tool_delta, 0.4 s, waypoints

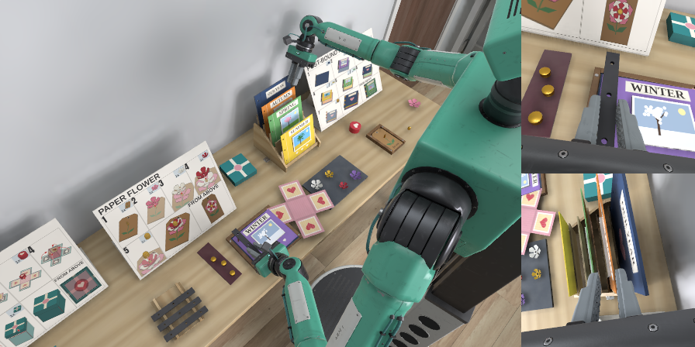R 138 997 1168, -28 86 -43, -67 14 73, 18. L -7 1193 558, -58 53 62, 73 -1 68, 19. Base. Camera 2068, 1 81 59, 100 -1 0

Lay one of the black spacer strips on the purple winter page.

R500500500 L494499504499500501481 B500500500
